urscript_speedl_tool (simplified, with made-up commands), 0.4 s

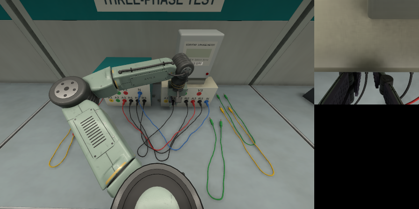R 93 420 424, 0 98 21, 100 0 -2, 19. Base. Head 0 46. Camera 487, 0 72 70, 100 0 0

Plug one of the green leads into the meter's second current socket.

speedl(in_tool([-0.037, 0.060, -0.074, 0.00, 0.00, 0.02]), a=5)
rq_move(214)
set_base([0.000, 0.000, 0.000])
set_head([0.00, 0.00])
